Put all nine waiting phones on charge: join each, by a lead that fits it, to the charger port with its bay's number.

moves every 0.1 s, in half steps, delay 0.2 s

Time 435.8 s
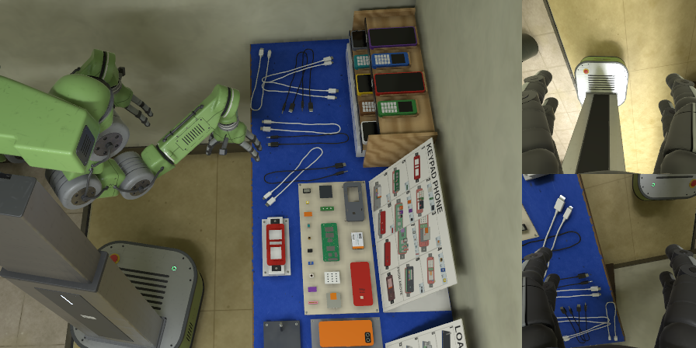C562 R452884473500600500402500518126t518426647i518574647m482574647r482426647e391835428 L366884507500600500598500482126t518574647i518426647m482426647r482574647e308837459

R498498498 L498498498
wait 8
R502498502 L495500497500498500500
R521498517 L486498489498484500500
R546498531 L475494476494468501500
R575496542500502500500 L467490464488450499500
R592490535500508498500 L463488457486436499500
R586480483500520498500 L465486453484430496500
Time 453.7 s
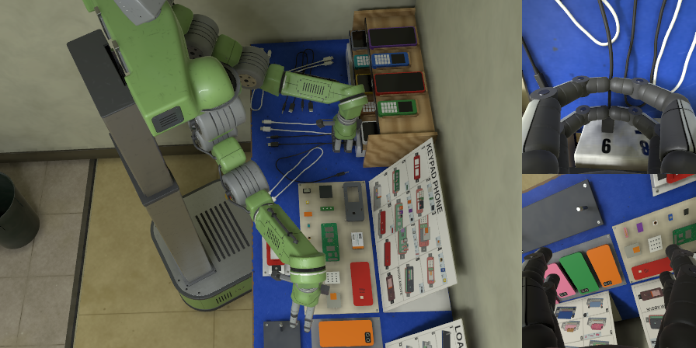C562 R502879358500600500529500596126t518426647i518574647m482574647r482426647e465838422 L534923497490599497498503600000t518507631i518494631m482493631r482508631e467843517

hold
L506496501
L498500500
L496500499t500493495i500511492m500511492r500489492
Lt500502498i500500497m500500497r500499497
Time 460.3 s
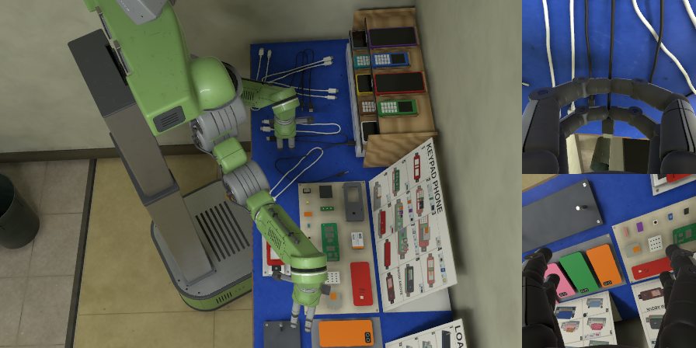C562 R503879358500600500529500596126t518426647i518574647m482574647r482426647e465838422 L490923503499600507502507400000t518506629i518495628m482492630r482508630e418861527

L498444510500444500500
L495432511500430500500
L495428515500424500500i500514492m500516490r500483490
L494430517500422502500
L495436521500422502500t500491494i500514491m500517489r500483489
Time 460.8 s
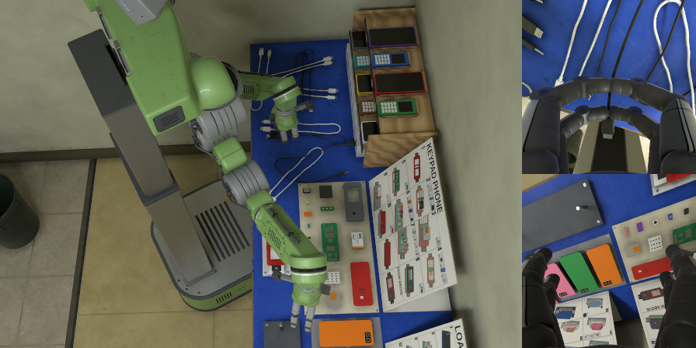C562 R503879358500600500529500596126t518426647i518574647m482574647r482426647e465838422 L489909506497600505547506412000t518505629i518495629m482492630r482508630e419858528

L497438524502422502500
L498442528502422502500i500514491
L502446529500422502500
L500448529500422502500
L500448529502422500500
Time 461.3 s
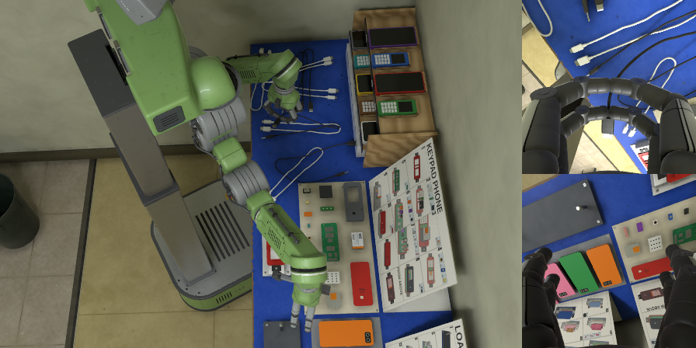C562 R503879358500600500529500596126t518426647i518574647m482574647r482426647e465838422 L489892512494600501594506466000t518506629i518495629m482492631r482507631e421851529

L500452529502422500500
L502456529500422502500
L504468530500424502500
L505482532500424500500
L508498537500422500500
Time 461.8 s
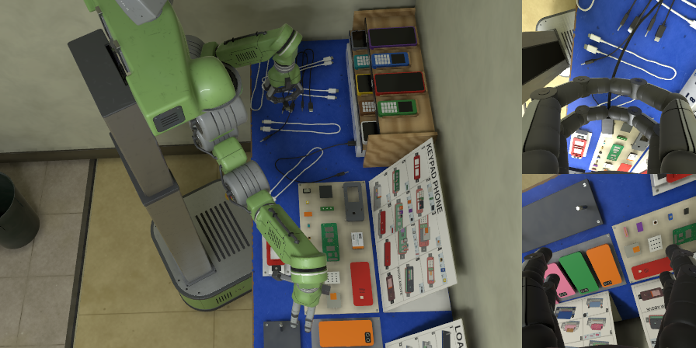C562 R503879358500600500529500596126t518426647i518574647m482574647r482426647e465838422 L490879519494600496592507538000t518506629i518495629m482492631r482507631e421841531

L514512540500422500500e503510507
Re500498500 L517528543502422500500e506518508
L519542543502424500500
L531558544502426500500e517530508
L545570539502428502500
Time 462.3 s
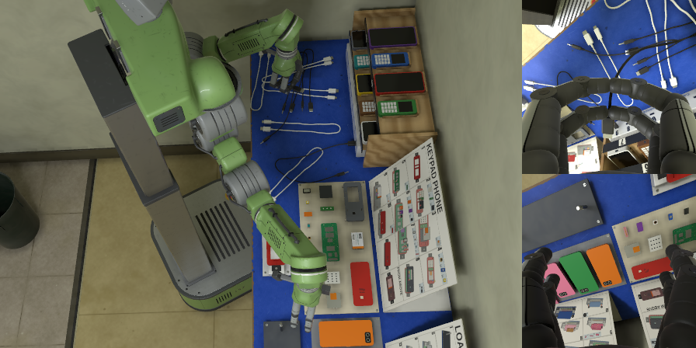C562 R503879358500600500529500596126t518426647i518574647m482574647r482426647e465838422 L493883529498600494543507590000t518506629i518495629m482492631r482507631e422846533

L555582529501440504500
L563586520501456504500
L569588512501472504500
L570588506503480507500
L567584501501484506500
